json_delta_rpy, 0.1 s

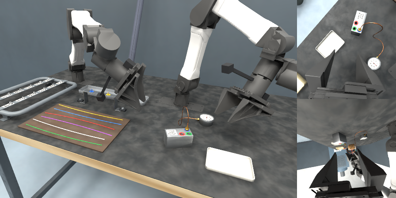R 334 227 109, -19 80 -57, -98 -22 2, 60. L 282 478 109, 38 -30 -87, -79 -59 -14, 64. Camera 811 461 380, -83 -36 -43, -41 91 4

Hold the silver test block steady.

{"left": {"position": {"x": -0.5, "y": -1.0, "z": -0.1}, "rotation": {"roll": -0.3, "pitch": 0.1, "yaw": -0.1}}}
